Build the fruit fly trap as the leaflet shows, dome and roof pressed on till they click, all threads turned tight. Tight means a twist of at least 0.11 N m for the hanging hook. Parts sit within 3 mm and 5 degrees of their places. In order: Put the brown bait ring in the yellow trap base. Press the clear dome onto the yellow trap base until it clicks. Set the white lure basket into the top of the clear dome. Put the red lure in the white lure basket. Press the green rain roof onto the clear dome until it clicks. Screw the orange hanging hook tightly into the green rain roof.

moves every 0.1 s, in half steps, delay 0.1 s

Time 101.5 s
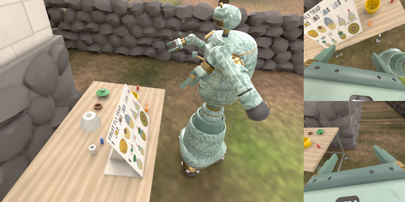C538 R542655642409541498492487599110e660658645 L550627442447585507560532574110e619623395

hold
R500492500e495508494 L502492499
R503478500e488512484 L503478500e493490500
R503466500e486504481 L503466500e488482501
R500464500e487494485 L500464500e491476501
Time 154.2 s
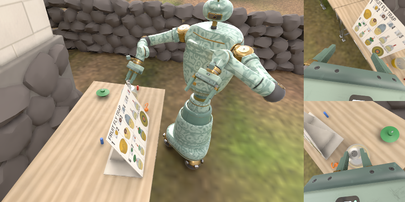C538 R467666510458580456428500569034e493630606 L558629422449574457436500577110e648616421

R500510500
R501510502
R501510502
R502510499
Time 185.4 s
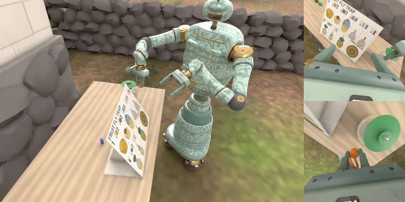C538 R486666502500600500427500568026e493621572 L524647463420548464456495590110e617641432

R432454542501478502500 L433536585491514519500
R437472533501482502500 L433538585491514519500
R445488522500484500500 L433538585491514519500
R461504511500488500500 L433538585491514519500
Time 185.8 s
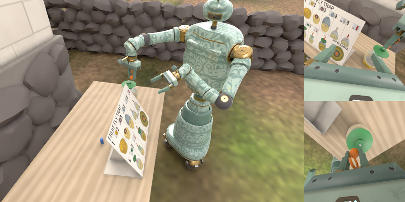C538 R472657509500600500418500557026e491616578 L510655481412535469465496594110e605649442

R475512503 L433538585491514519500
R487510499501496502500 L433538585491514519500
R494504499 L435536581491514519500
L442532574493514517500
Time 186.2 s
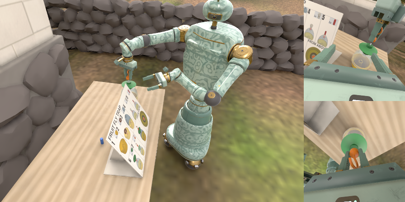C538 R467659510500600501415500552026e491618577 L495663499405521476475498597110e594653454

L451528565495512513500e460496551
L462524547496508508500
L474516529498504504500
R502500499 L487510512
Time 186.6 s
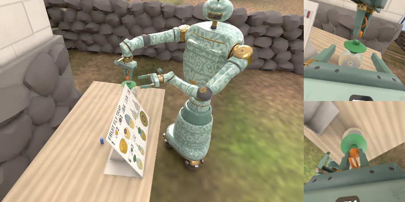C538 R467659510500600501415500552026e492618577 L486668512402511483483500598110e586653466

L495504506500500500500
hold
hold
hold
hold
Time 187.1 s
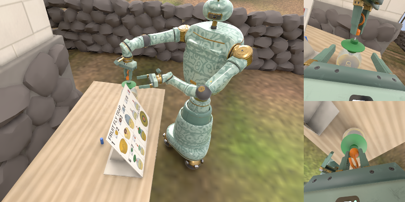C538 R467660510500600501415500552026e492618576 L484669513402511483483500598110e585653468

hold
L492502496
L480504492
L464508491
L453508489
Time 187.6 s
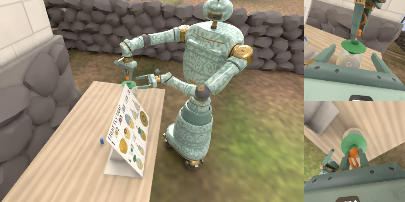C538 R467660510500600501415500552026e492618576 L481670512402511483483500598110e584652469

L447508488
L447506491
L455504493
L464502494
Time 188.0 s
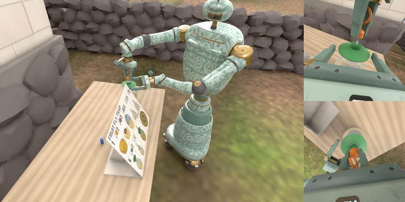C538 R467660510500600501415500552026e492618576 L470672510402510483483500598110e579649474

L478500496
hold
L500500500
L500500500500500500484
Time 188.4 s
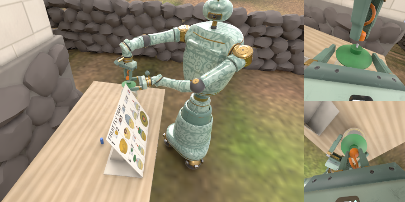C538 R467660510500600501415500552026e492618576 L466672509402511483483500598110e576647477

hold
hold
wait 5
L501496502
hold
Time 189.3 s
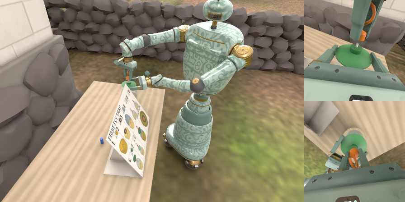C538 R467660510500600501415500552026e492618576 L466673509402511483483500598098e576647477

hold
L503498500
hold
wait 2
R503502500
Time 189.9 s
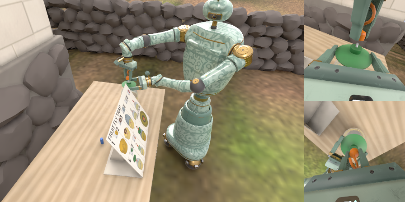C538 R467660510500600501415500552026e492618576 L466673509402511483483500598098e576647477

R504504502
R504506502
R504508502
R503508500
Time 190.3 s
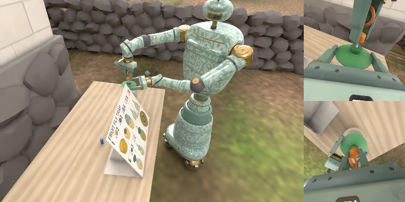C538 R468661510500600501415500552026e492618577 L466673509402511483483500598098e576647477

R503508500
R503508500
R501510502
R500512500
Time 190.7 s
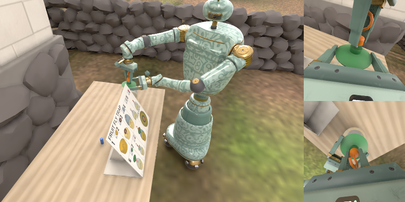C538 R468662510500600501415500552026e492620577 L466673509402511483483500598098e576647477

R500498500 L500500500
hold
hold
R501500502
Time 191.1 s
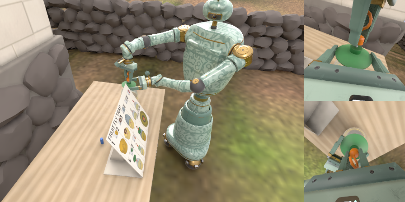C538 R468662510500600501415500552026e492620577 L466673509402511483483500598098e576647477

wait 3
R501500502
R501504502
R500506500
R500508500
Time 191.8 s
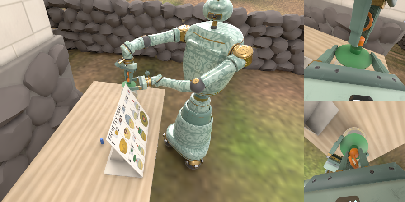C538 R468663510500600501415500552026e492620577 L466673509402511483483500598098e576647477

hold
R500502500
R500504500
R500506500
R500508500
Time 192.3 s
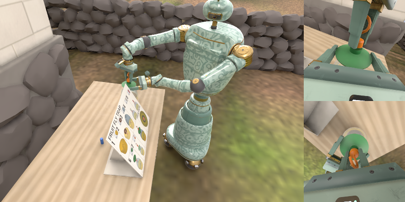C538 R468664510500600501415500552026e492621577 L466673509402511483483500598098e576647477

hold
R498506501500502500500
R500504500
R500506500
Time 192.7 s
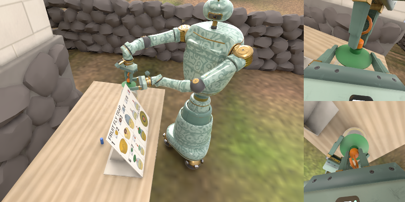C538 R468664510500600500415500553026e492621577 L466673509402510483483500599098e576647477

R499506498
R496506498
hold
R497506502
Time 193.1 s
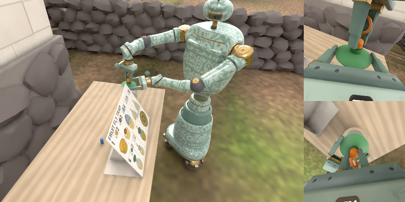C538 R468664510500600500415500553026e492621577 L466673509402511483483500598098e576647477

hold
hold
R500506503
hold
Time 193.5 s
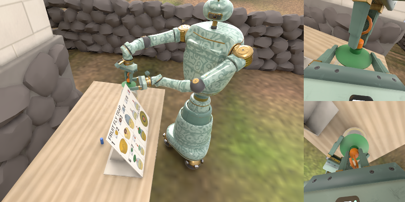C538 R468664510500600500415500553026e492621577 L466673509402510483483500599098e576647477

R500506503
R501506502
R502506499
hold
R499506498
R500506497
R499506496
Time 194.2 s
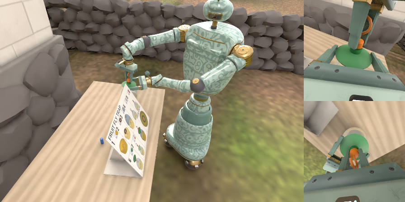C538 R468664510500600500415500553026e492621577 L466673509402511483483500598098e576647477

R497506495
hold
R496506498
R496506501
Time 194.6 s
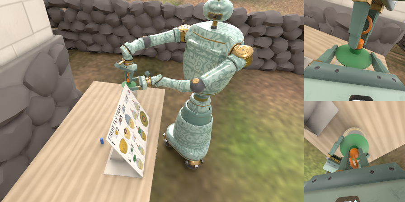C538 R468664510500600501415500553026e492621576 L466673509402511483483499598098e576647477

hold
R496506501 L504500502
R494506502
R495506506
hold
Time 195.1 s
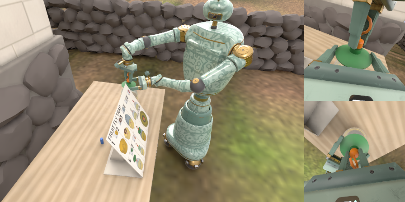C538 R468664510501600500415501553026e492621577 L466673509402511483483500599098e576647477

R497506507
R501506504
R502506503
R502506503
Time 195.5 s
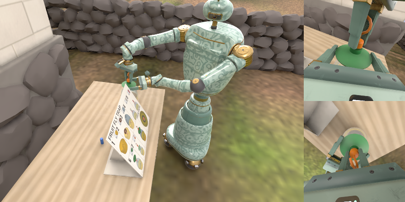C538 R468664510500600500415500553026e492621578 L466673509402510483483500599098e576647477

R504506502
hold
R502506503
hold
R505506504
R507508503
